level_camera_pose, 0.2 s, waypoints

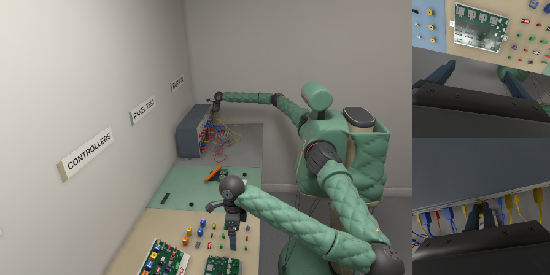R -32 804 2282, -41 91 10, 21 -1 98, 11. L 37 731 750, 0 100 0, 21 0 98, 110. Base. Camera 987, -4 40 91, 100 10 0
R492701820459591510521499598011 L509683438500600500521500598110 B500500500

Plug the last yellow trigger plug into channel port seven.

R492701820458590509520499598024 L509683437500600500521500598110
